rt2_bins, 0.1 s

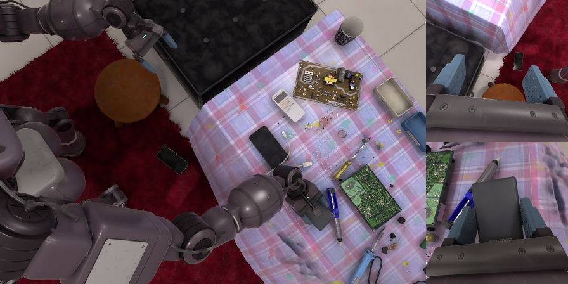R 772 -629 47, 12 -85 -52, -99 -14 0, 68. L 664 35 159, 19 -69 -70, -97 -26 0, 90. Camera 563 -362 1058, 8 10 -99, 80 -59 0

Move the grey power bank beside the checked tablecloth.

0 128 128 130 131 128 128 103 128 128 128 128 128 128 11
